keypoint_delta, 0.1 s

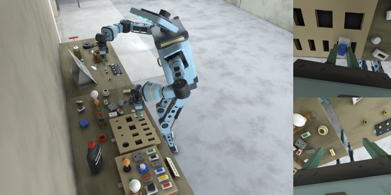R -378 990 1727, -1 100 0, -11 0 99, 110. L -83 1146 1228, 0 100 0, -18 0 98, 25. Base. Camera 1258, -1 63 78, 100 2 0

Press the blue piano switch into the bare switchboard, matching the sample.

R500500500 L528502454503500475498500524
